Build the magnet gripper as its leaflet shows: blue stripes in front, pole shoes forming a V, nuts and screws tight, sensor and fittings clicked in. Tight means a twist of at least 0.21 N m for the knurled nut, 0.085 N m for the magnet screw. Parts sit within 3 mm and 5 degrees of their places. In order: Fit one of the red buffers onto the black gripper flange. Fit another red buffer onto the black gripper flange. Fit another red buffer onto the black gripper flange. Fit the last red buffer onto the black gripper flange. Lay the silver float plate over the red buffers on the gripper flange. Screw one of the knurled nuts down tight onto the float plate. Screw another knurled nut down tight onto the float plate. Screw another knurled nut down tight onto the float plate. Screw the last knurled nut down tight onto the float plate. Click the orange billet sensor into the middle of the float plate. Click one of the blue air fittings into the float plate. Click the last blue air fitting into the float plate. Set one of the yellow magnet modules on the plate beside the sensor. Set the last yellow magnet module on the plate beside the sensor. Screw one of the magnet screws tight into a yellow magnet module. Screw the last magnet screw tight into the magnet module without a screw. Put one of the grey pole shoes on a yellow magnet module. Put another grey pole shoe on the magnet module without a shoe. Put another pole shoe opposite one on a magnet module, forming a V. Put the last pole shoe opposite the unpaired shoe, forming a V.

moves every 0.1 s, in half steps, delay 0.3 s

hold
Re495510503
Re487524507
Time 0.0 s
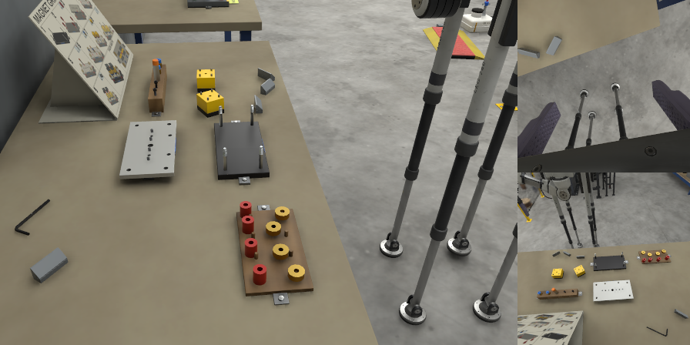C536 R522582618500600500500500600110e597553657

hold
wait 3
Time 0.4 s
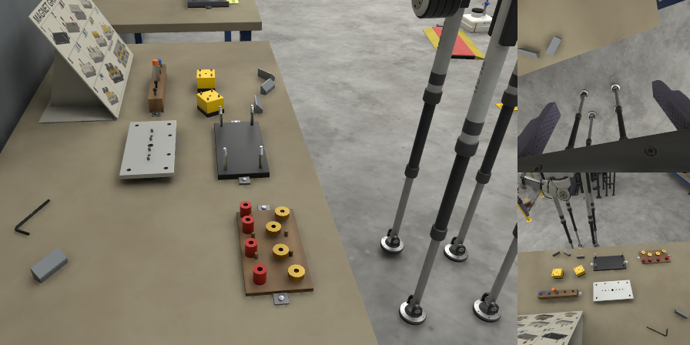C536 R522582618500600500500500600110e596555657

B503503501
B508509503
B516517506
B523525508
B530532510
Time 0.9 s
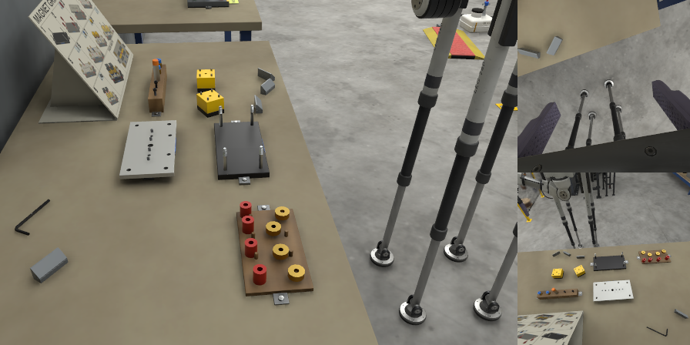C536 R521582617500600500500500600110e595556657

B534537512
B537540514
B539542514
B540543514
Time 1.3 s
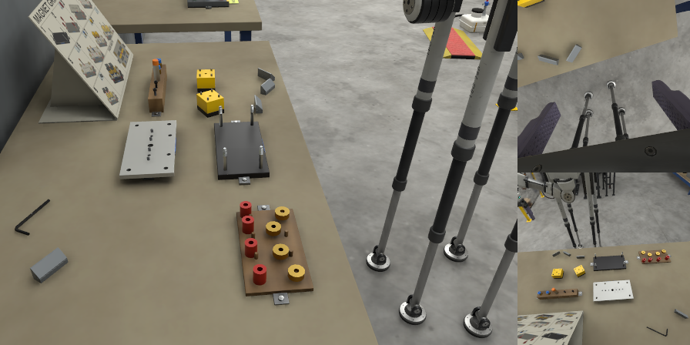C536 R511582603500600500497500600110e586556647

B539542514
B535539513
B531535512
B526529509
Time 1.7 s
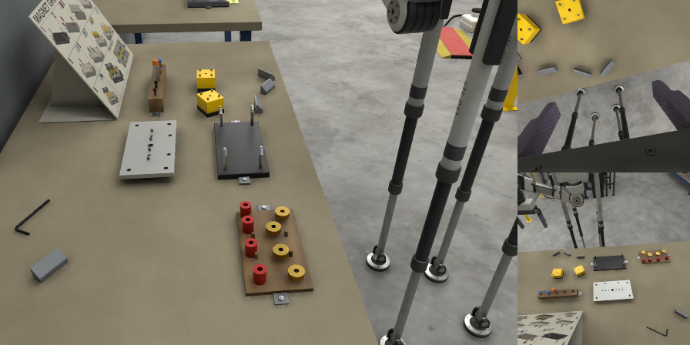C536 R494582579500600500494500600110e568556626

B520522507
B513513505
B506506503
hold
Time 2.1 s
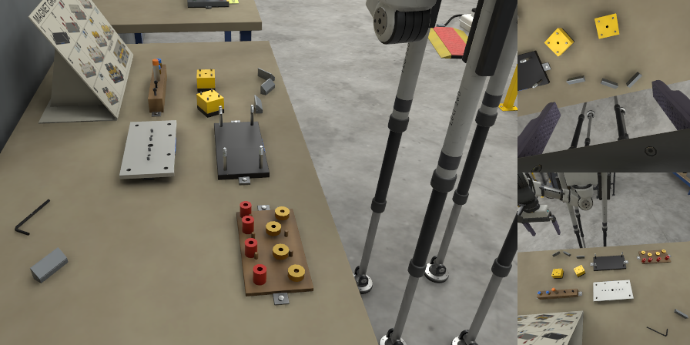C536 R483582561500600500491500600110e553556608

hold
hold
hold
hold
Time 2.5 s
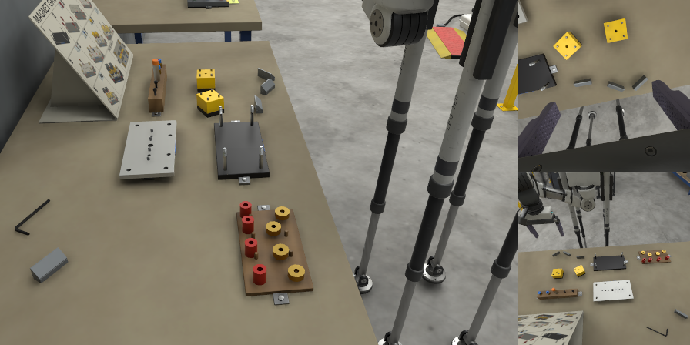C536 R480582556500600500490500599110e549556603

R502500478500500500460
R505500453500502500460
R510500418500506500460
R513500392500510500500
R515502373500514500500e454460455
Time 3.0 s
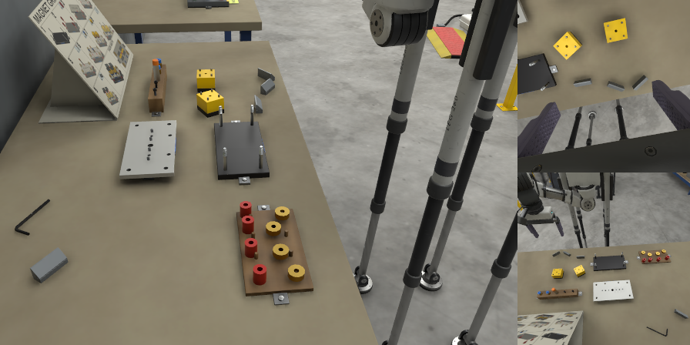C536 R480582555500600500490500599110e549555603

R515504363498516499460e446458446
R517506362498520499460e428480442
R517508362498520499467e411504438
R515512363497520500500e409510431
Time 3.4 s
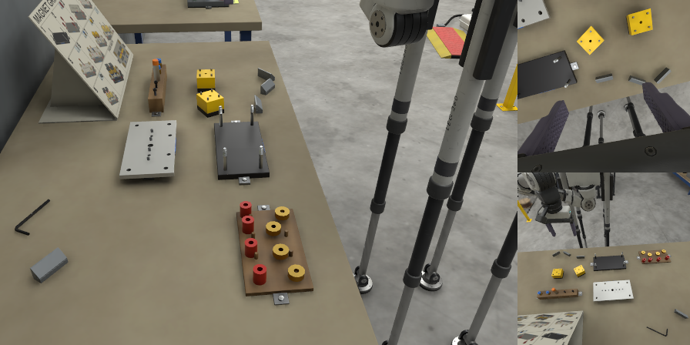C536 R482582535500600501496499600082e542550597

R514512362499520502500e408514420
R515516363499520502500e416506409
R515520363500520500500e417514402
R514526365498520499500e430508399
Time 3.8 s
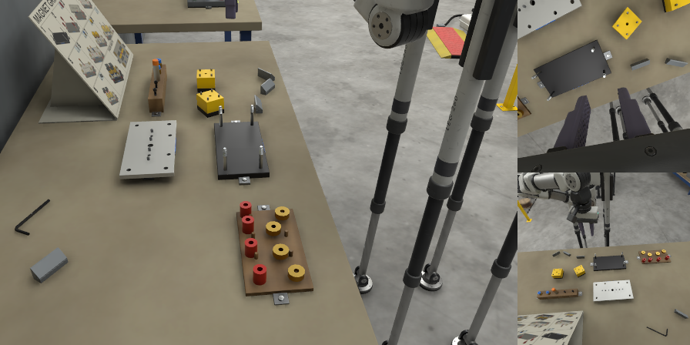C536 R485584507500600500510499600034e526548584

R516532366497520500500e433518392
R513538369499520502500e442522391
R515544370499520502500
R512550376497518500500
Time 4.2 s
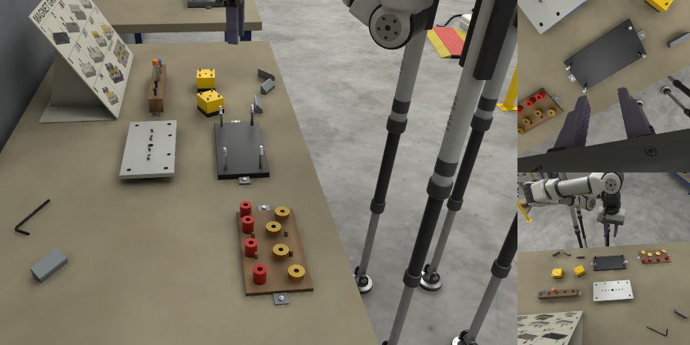C536 R488588480501600501524499597034e509550564

R512556384497518500500
R511562398499518502500e473534406
R508568411499516502500e472552413
R506576423498516499500e478552428
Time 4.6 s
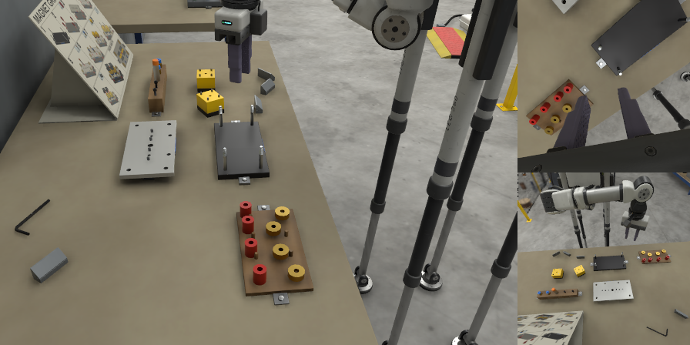C536 R491596454500600500537500593034e500552542

R504582431498516499500e485544439
R504584444499514502500
R503586458499512502500
R501588473499510502500
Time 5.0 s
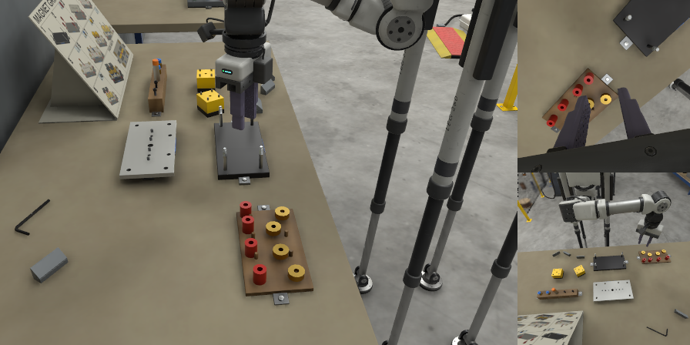C536 R493610435500600500547499588034e495560524

R501586483
R500568490
R498542496498502499500
R500520500
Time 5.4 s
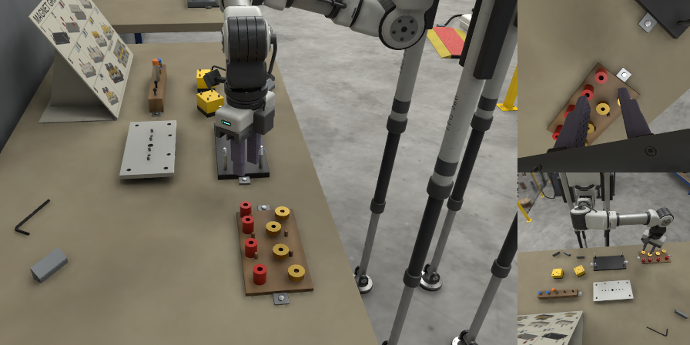C536 R494627426500600500555500584034e493568515

hold
R500500500
hold
hold
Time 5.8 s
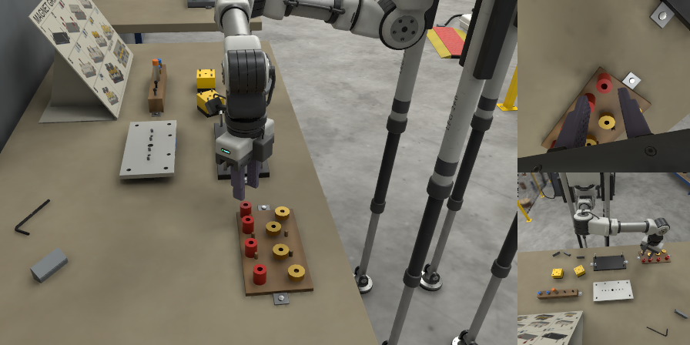C536 R494637424500600500556500583034e492573514

R499522502
R496544502
R497556503502500501500
R499550502
R500530500
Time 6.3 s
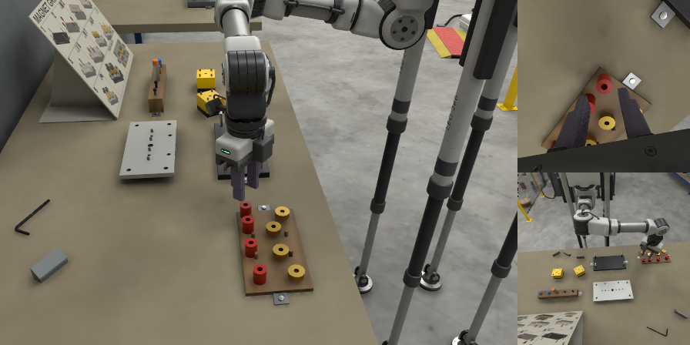C536 R494637424500600500556500583034e492574514

R500512500
hold
hold
hold
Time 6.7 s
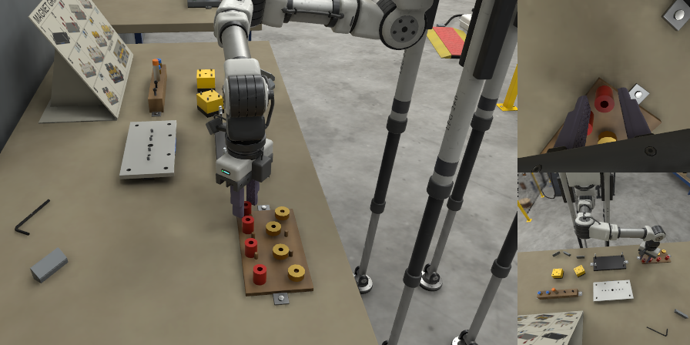C536 R493648425500600500556500583034e491578514

R500500500500500500466
hold
hold
hold
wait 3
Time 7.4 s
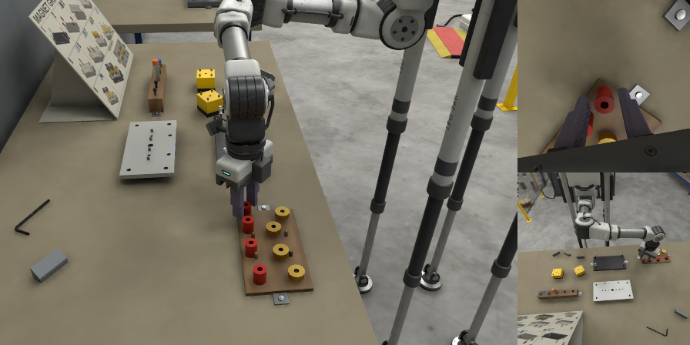C536 R493648425500600500556500583030e491578514

hold
R500478500
R499456504
R496440515
R495442529
R491446549
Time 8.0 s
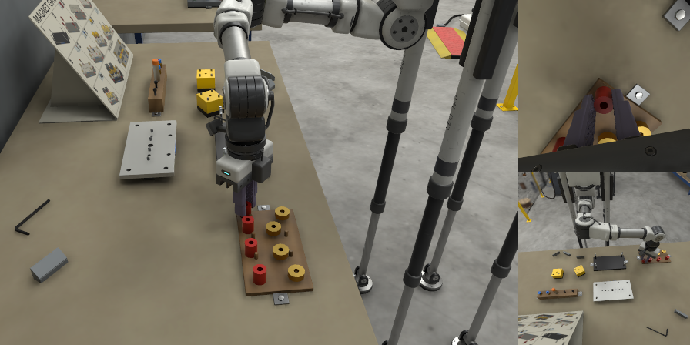C536 R493647425500600500556500583021e491578514

R486454571
R480462595
R477472615
R475482629
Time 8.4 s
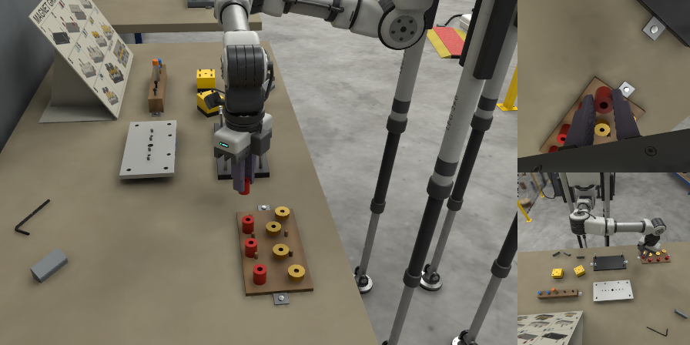C536 R492635430500600500556500583021e492572520

R473490635
R472496639
R472500639
R472502639
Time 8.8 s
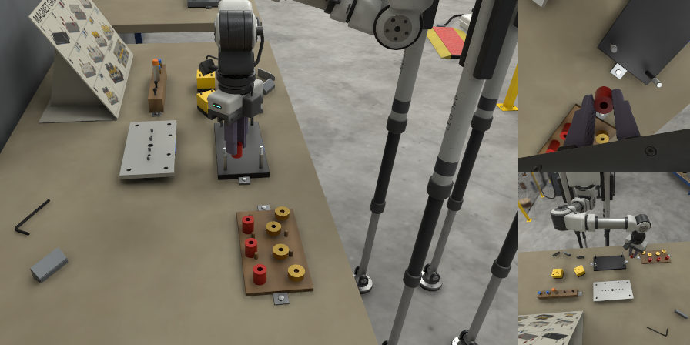C536 R488629452499600500556501583021e494568542

R472500637
R472500629
R477504615502500501500
R485508583
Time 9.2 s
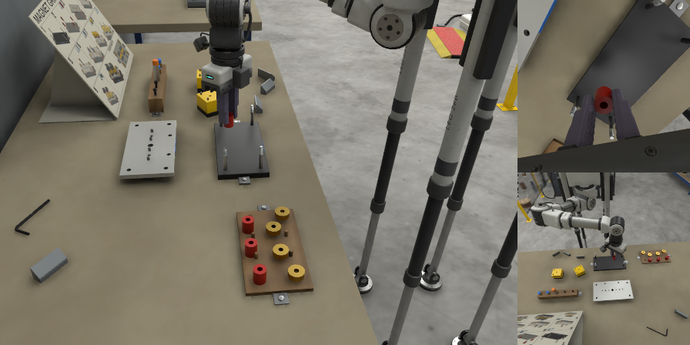C536 R483629480500600500556500583021e503569568

R490510551
R494506523
hold
hold
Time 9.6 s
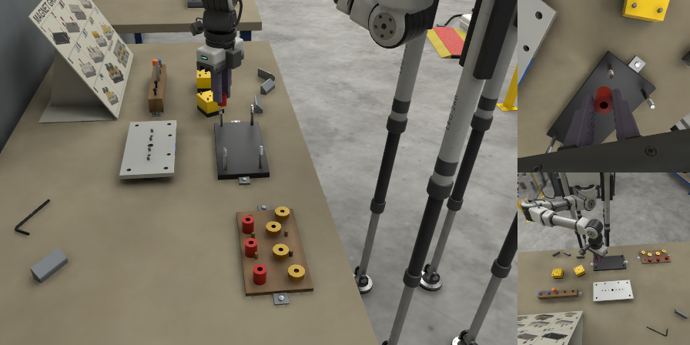C536 R478629503499600500556501583021e515571585

hold
hold
R497510500
R496520502
R497528500
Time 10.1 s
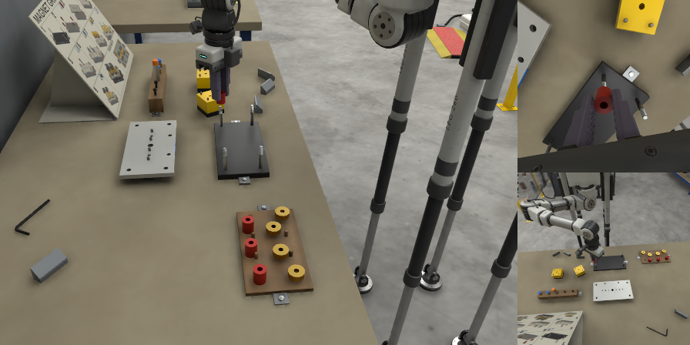C536 R478630506499600500556500583021e516571587

R500528500
R500536500
R500544500
R500550500
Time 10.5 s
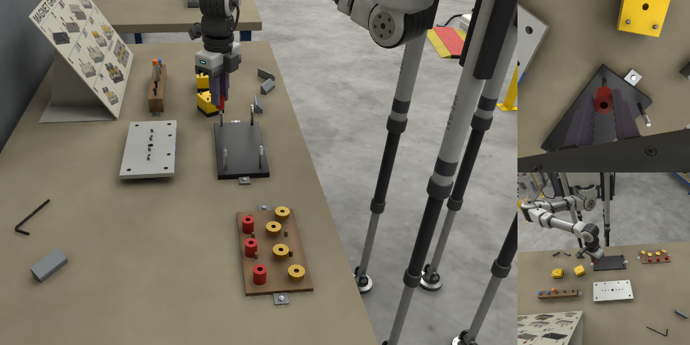C536 R477634506499600500556500583021e516573587

R500546500
R500536500
R500522500
R500512500
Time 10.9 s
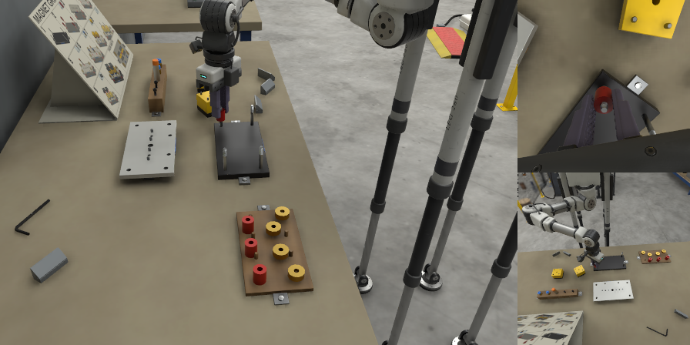C536 R477643506499600500556500583021e515577587

hold
hold
R500506500500500500511
hold
hold
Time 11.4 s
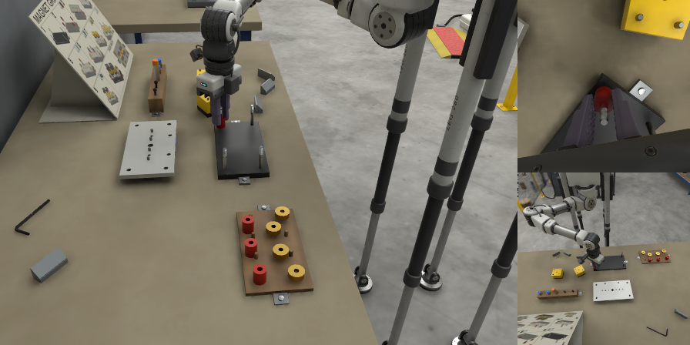C536 R477647506499600500556500583021e515579587

hold
R500500500
hold
hold
hold
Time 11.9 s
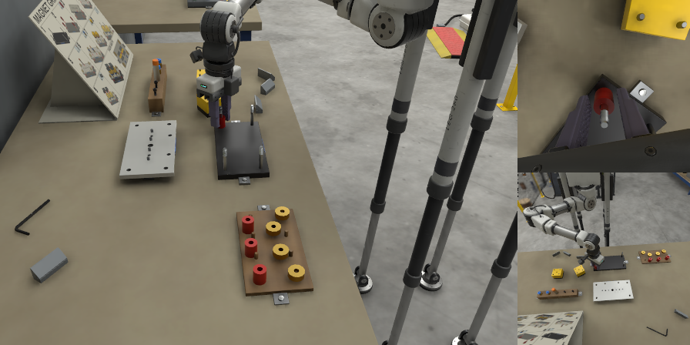C536 R477647506499600500556500583032e515580587

R500476500
R500454500500500500503
R500440500
R501442493
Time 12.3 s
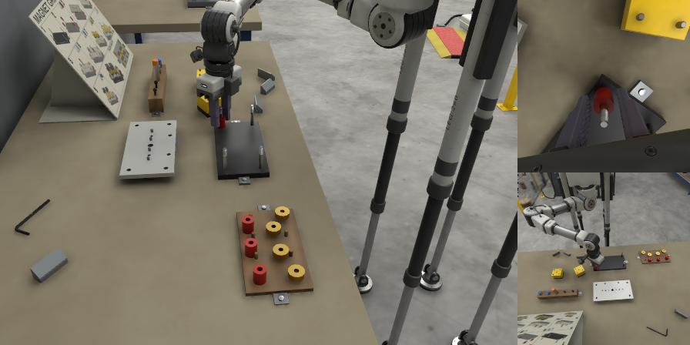C536 R477647506499600500556500583032e515580587

R505454471501502498500
R512470440501506498500
R518484404500514500500
R524492378500520500500
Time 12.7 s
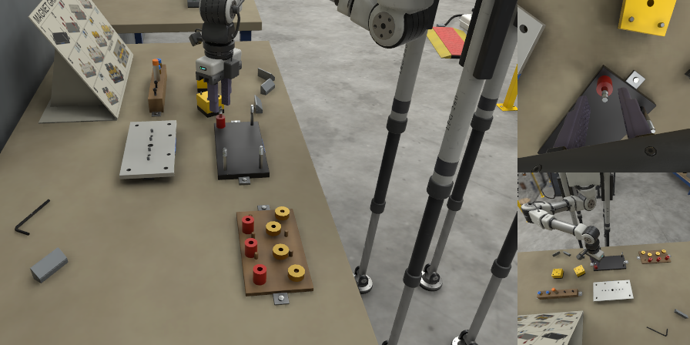C536 R477636505499600500556500583035e515574587

R527496362500524500500
R529500356498524499500
R529500356497526500500
R529500359497526500500
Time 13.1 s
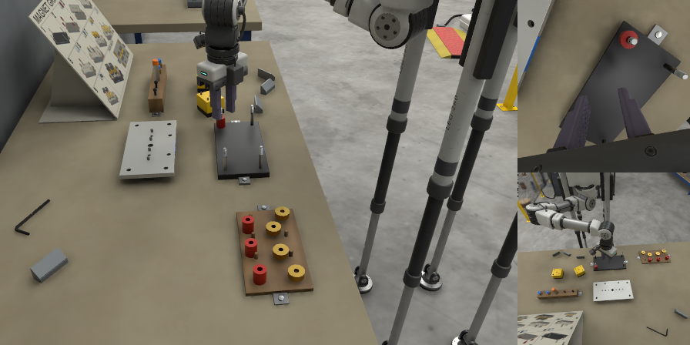C536 R481632485499600501564500576035e506570574

R528500358500526500500
R529500356500524500500
R529502356499524502500
R528504361497524500500
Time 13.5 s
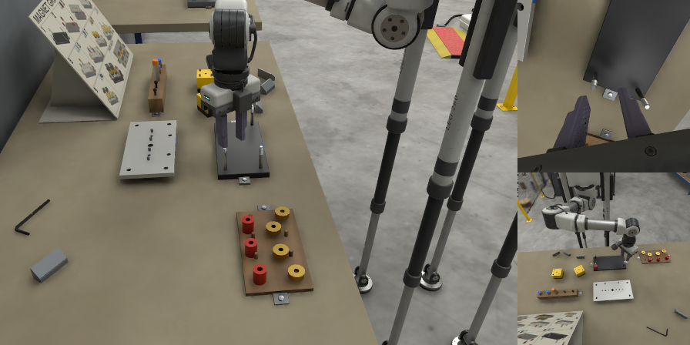C536 R487632456500600500577500564035e495568549

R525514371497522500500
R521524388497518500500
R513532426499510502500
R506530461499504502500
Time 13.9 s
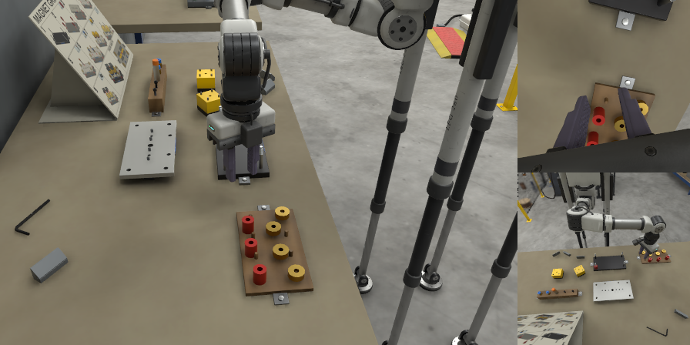C536 R492633428500600501587500550035e492568520

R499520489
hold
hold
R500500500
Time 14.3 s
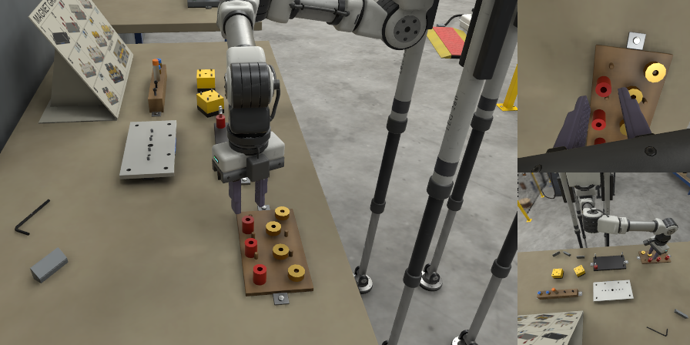C536 R495638415500600500590500544035e494572504

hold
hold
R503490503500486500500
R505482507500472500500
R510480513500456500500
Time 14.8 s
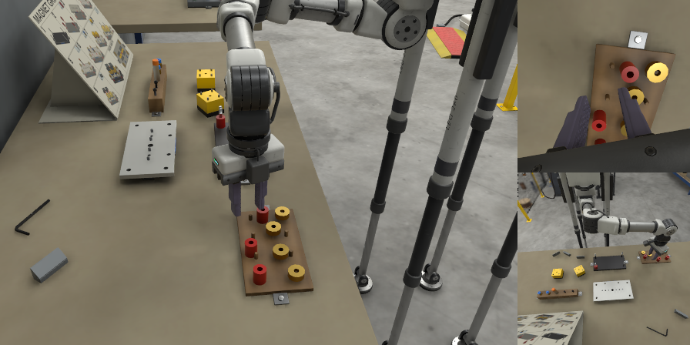C536 R495639414499600500590501544035e494572504

R516486518500446500500
R522492523500434500500
R524498527500432500500
R521506525501444498500
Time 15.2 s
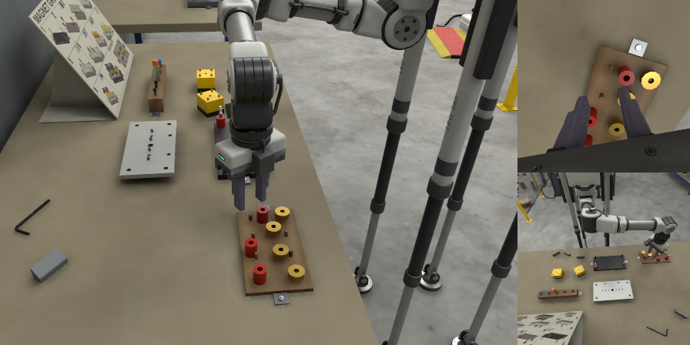C536 R496636416499600500578501562035e494572505

R515508517501462498500
R507508508500480500500
R503504503
hold
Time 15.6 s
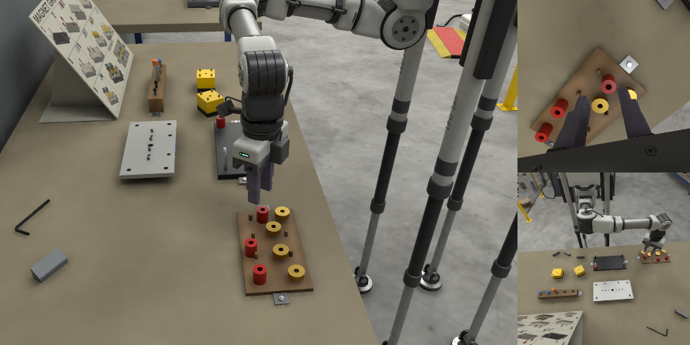C536 R500636421500600500546500589035e493572510

hold
hold
R500512500
R502528501
R503542500
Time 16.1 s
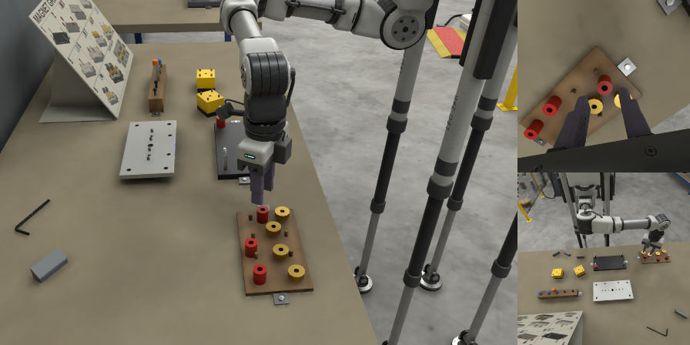C536 R501637421500600500541500591035e492573511

R503544500
R500540500
R500532500
R500518500
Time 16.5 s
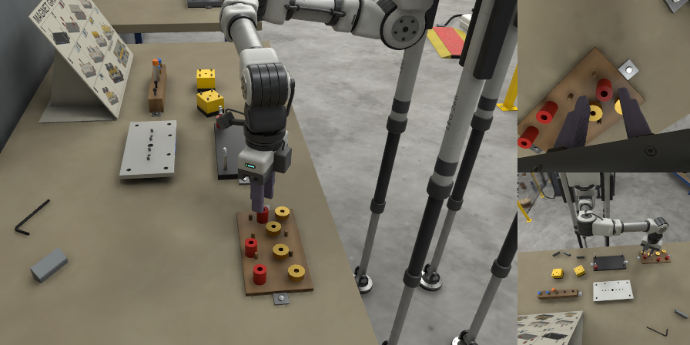C536 R501643421500600500541500591035e492575511

R502508501
hold
R500500500
hold
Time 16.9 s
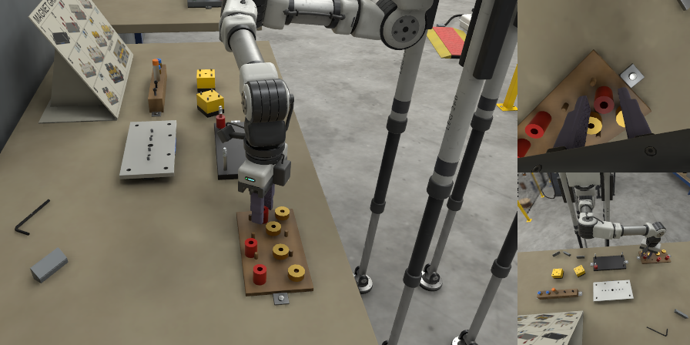C536 R501648421500600500541500591035e491578510

R500498500500500500465
hold
R500500500
hold
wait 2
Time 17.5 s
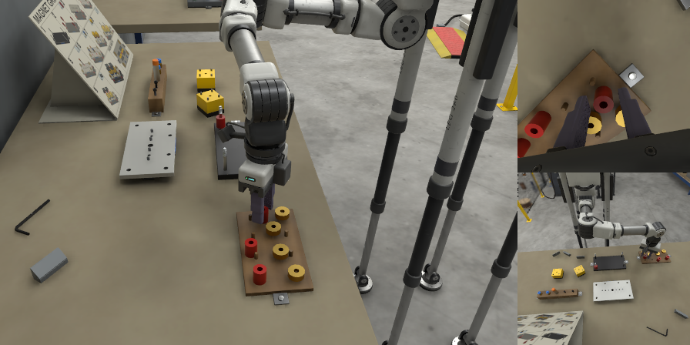C536 R501648422500600500541500591034e491578510

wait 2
R500478500
R500456503
R499438514
R496438533
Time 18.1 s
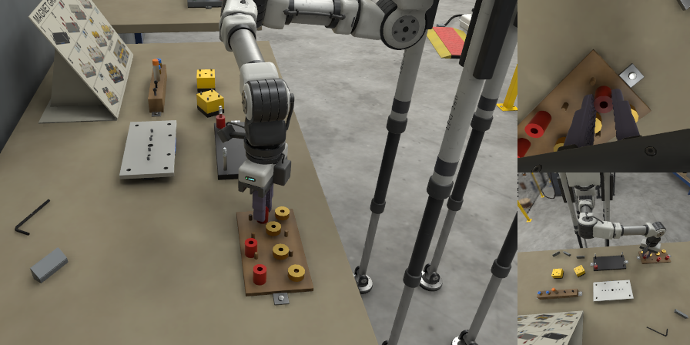C536 R501648421500600500541500591020e491578510

R495444557
R494452580
R493464605e502484602
R492474625
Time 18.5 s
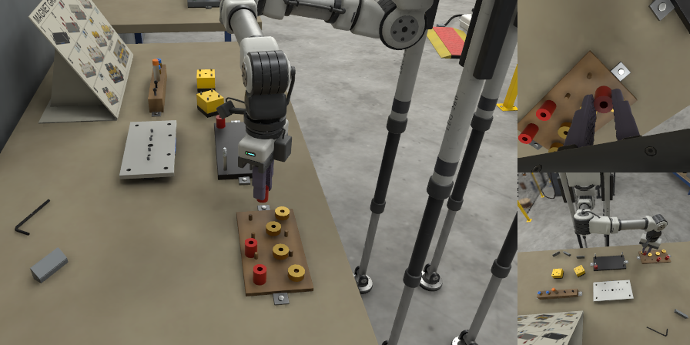C536 R501636426500600499541501591020e492573514

R491484639
R491490645
R490496646
R490500646
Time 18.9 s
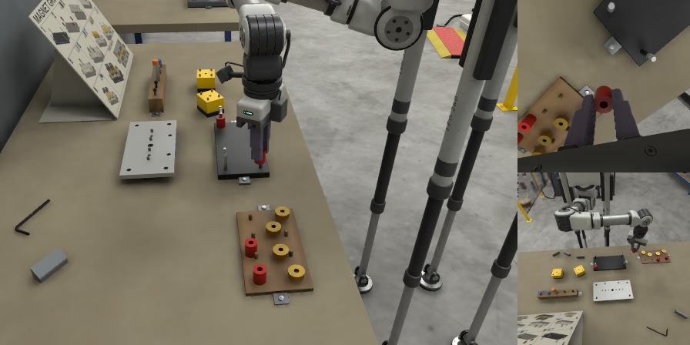C536 R500629447499600499541501591020e493569534

R489500648
R490502646
R492502637
R492504622
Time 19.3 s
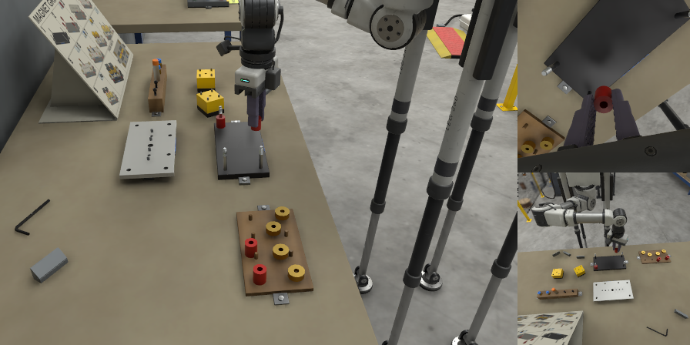C536 R498628476500600499541501591020e501569563

R492506589
R495510557
R499508527
R500504510
